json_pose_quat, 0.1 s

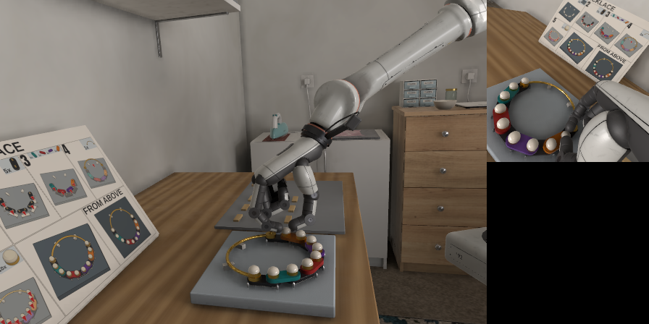R 629 -8 40, 3 20 -98, 99 -12 0, 2, tips 25 49 154, 26 81 156, 9 64 89, -15 61 80, -31 59 72. Base. Camera 812 626 334, -17 -96 -22, -98 18 -6
{"arm": {"position": [0.629, -0.008, 0.040], "rotation": [0.067, -0.745, -0.659, -0.078], "gripper": 0.002, "thumb": [0.025, 0.049, 0.154], "index": [0.026, 0.081, 0.156], "middle": [0.009, 0.064, 0.089], "ring": [-0.015, 0.061, 0.080], "little": [-0.031, 0.059, 0.072]}, "base": [0.000, 0.000, 0.000]}

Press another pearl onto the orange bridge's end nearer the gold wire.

{"arm": {"position": [0.627, -0.007, 0.033], "rotation": [0.070, -0.745, -0.659, -0.075], "gripper": 0.000, "thumb": [0.026, 0.060, 0.150], "index": [0.028, 0.071, 0.152], "ring": [-0.015, 0.062, 0.079], "little": [-0.030, 0.059, 0.072]}}
